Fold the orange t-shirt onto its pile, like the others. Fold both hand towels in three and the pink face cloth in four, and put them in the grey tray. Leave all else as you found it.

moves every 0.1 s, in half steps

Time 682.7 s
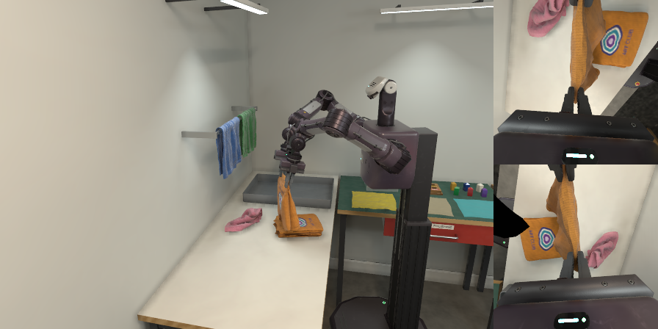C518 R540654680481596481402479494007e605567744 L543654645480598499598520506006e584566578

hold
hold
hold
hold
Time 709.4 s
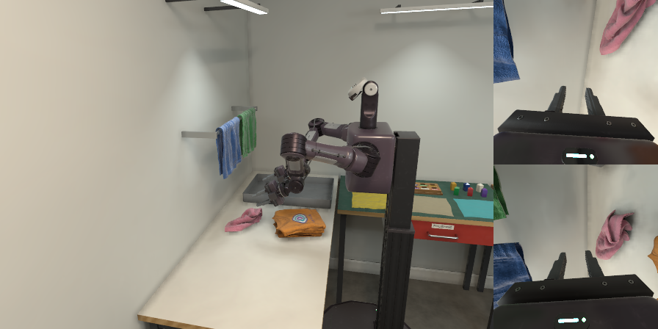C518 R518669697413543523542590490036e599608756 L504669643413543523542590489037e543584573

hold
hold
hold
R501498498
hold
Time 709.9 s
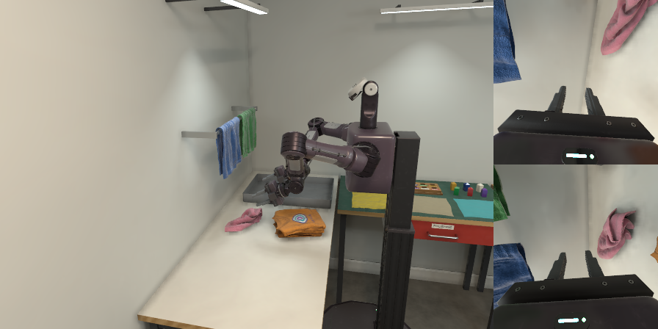C518 R518669697412543523541590489036e599607756 L504669643413543524541591489037e543584573

L502498501
L503498503
hold
hold
hold
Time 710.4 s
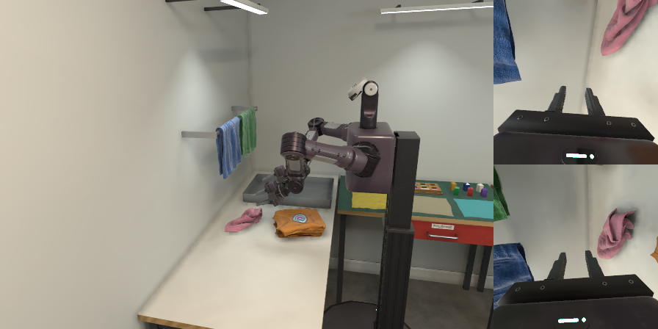C518 R518669697412543523541590489036e599607756 L504669643413543524541590489037e543584573

Le498516484
L504498501e498544455
Le502562437
Le506562438
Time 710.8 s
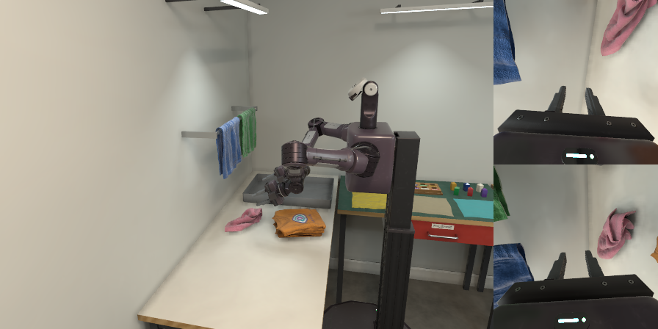C518 R518669697412543523541590489036e599607756 L504669644413543523541590489037e543593564

Le512554445
Le514546453
L504498501e515538461
Le517538464
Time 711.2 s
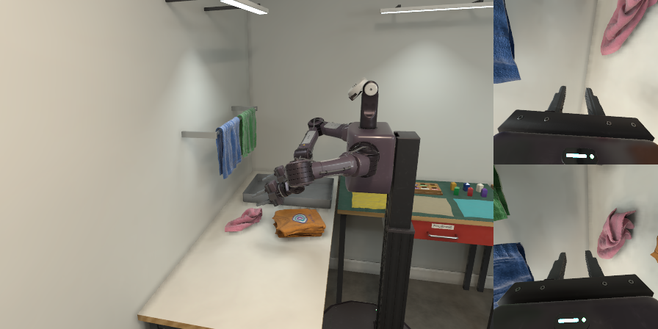C518 R518669697412543523541590489036e599607756 L504669643413543523541590489037e546606552

Le515534471
Le515532477
Le515534479
Le514534482
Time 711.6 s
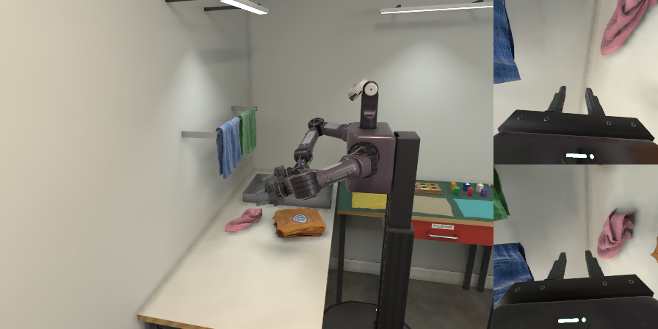C518 R518669697412543523541590489036e599607756 L504669643413543523542590489037e550614546

Le514534490
Le514536490
Le514538492
Le514542496
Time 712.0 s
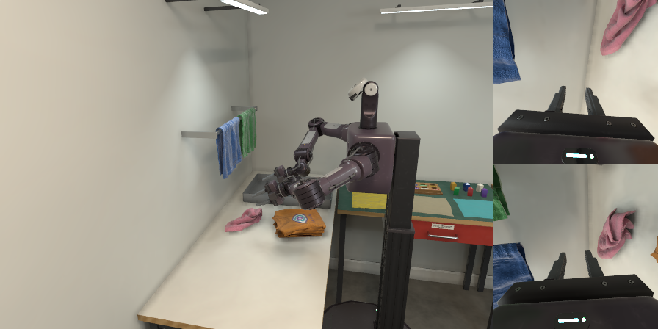C518 R518669697412543523541590489036e599607756 L504669643413543524542590489037e553622543

Le515546500
Le517548502
Le516552506
Le519552508
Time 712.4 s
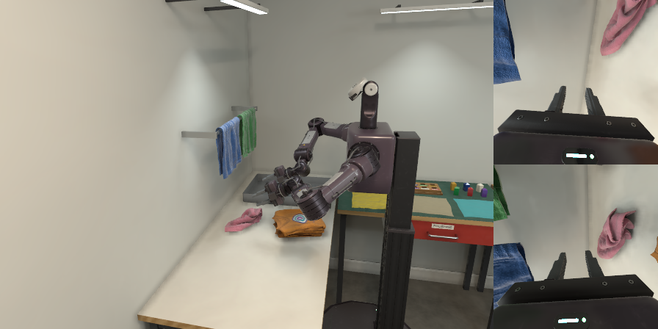C518 R518669697412543523541590489036e599607756 L504669643413543524542590489037e557633543

hold
L502498499
Le501508504
hold
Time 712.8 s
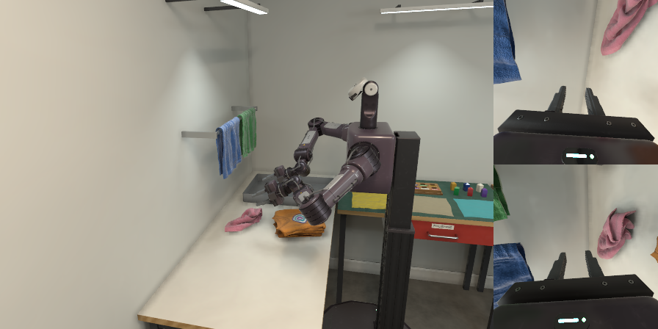C518 R518669697412543523541590489036e599607756 L504669643413543524541590489037e559636544

hold
Re503508503
Re515522509
Re524530512
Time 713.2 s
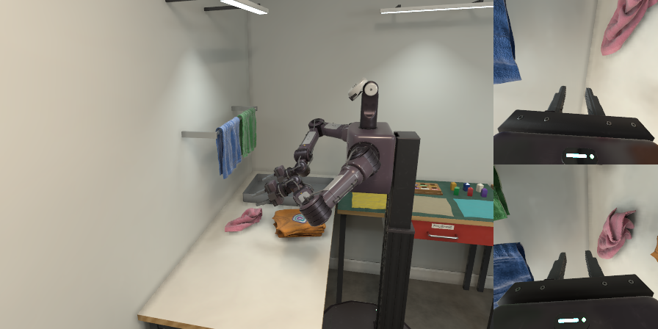C518 R518669697412543523541590489036e600609757 L504669643413543524541590489037e559637544

Re526530512
Re523528510
R501498498501500502500e519528508
R501498498e513524503
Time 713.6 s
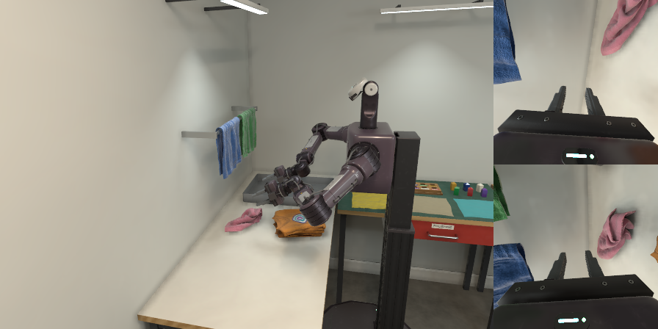C518 R518669697413543523541590489036e606616760 L504669643413543524541590489037e559637544

Re513528501
Re513530501
Re512532497
Re509534496
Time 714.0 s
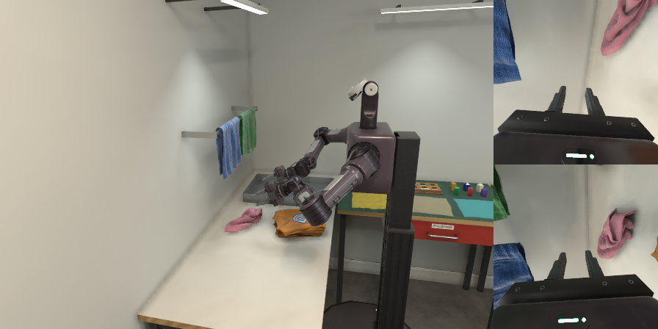C518 R518669697412543523541590489036e609623760 L504669643413543524541590489037e559637544

Re509536494
Re510542491
Re507546488
Re510550485
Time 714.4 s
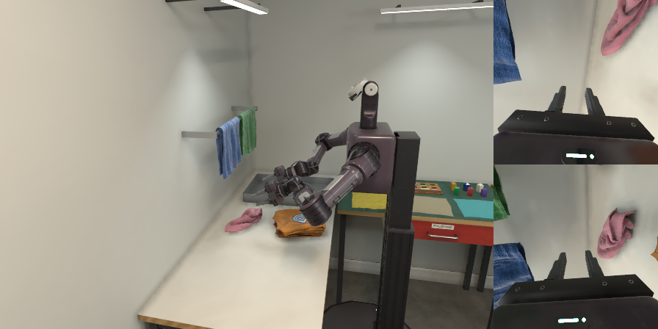C518 R518669697412542523541591489036e611632758 L504669643413543524541590489037e559637544

Re514552482
Re515556479
Re518560475
Re523564469
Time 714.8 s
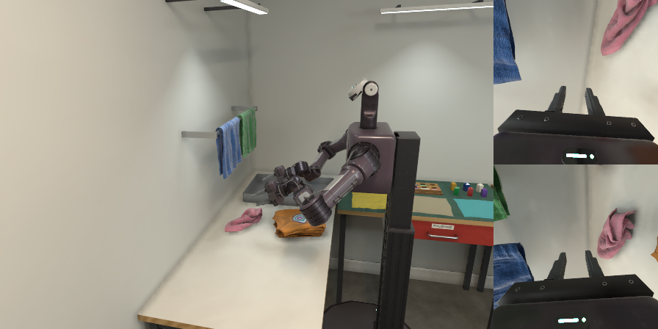C518 R518669697412542523541591489036e614644754 L504669643413543524541590489037e559637544

Re526566464
Re529566459
Re521546470
hold
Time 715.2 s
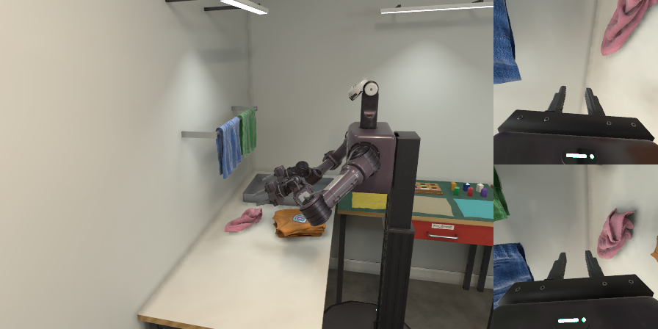C518 R518669697412542523541591489036e620656747 L504669643413543524541590489037e559637544

hold
R496494501502500506500 L497496505502500506500
R488492503504500514500 L491494504504500514500
R481488505506500523500 L483488505506498523500e452458546
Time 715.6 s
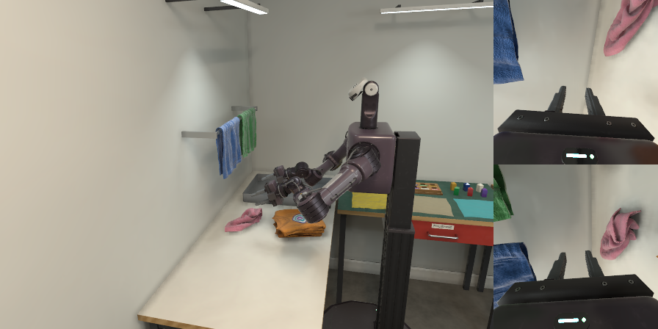C518 R517668697410538523537593491036e620656747 L502669644411538524537592490037e555634546

R477484508508500529500 L477486506508498529500
R477484508508500531500 L475482507508500531500e473500553
R477484506508500531500 L477482506508500531500e493528537
R478482504508500531500 L478482504508498531500e504540530
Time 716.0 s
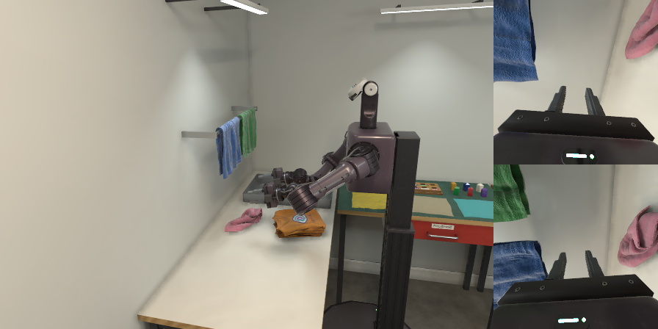C518 R511665699404515525515599497036e618657745 L496665646405516526515599496037e549632557

R479480506506502531500 L478482504508498531500e509542525
R479482506506500531500 L479484506508498531500e515548519
R479482506508500531500 L479482506508500531500e521548515
R479482506508500531500 L479482506508500531500e521546515
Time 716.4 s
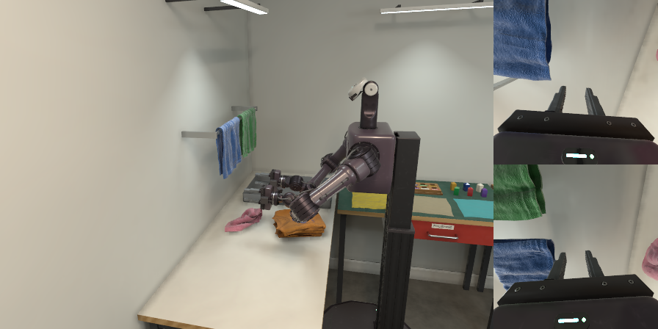C518 R505661700404490526491600502036e615659742 L491662647404491525491600503037e552643561

R481482505508500529500e488514476 L481482505508500531500e519544518
R481482505508500529500e492522469 L483482505508500531500e520540522
R481480507508500531500e492524463 L483480505508500531500e517536526
R483482505508500531500e491524459 L483482505508500531500e517536533
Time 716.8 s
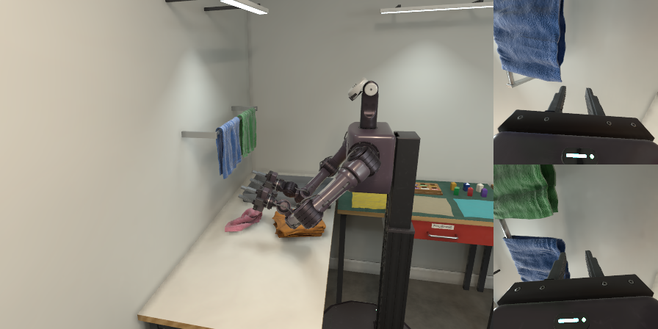C518 R500658702409467524468594508036e614663735 L486658648409467524468594509037e556651566

R483480505508500531500e488522456 L483480505508500531500e518536537
R483480507508500531500e483522453 L483480505508500531500e519536542
R483480507508500531500e480518447 L483480505508500531500e519534549
R485480504508500531500e474516441 L485480504508500531500e521532556
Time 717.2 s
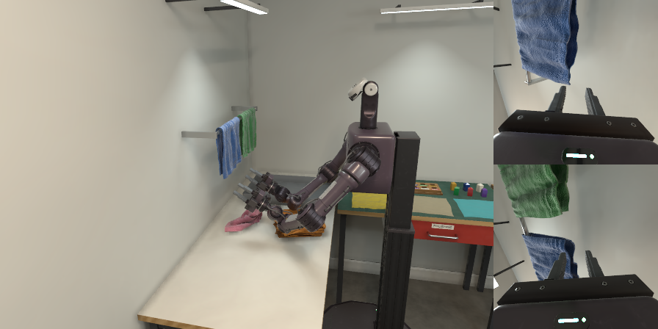C518 R496654703420445522446583514036e610668725 L482654649419445521447583514037e561659574

R486480504508500529500e470512435 L486480504508500529500e521528565
R490484503506500523500e473506443 L490484503506500523500e520522561
R494488502505500517500e476502457 L494488502505500517500e515514550
Le508508529
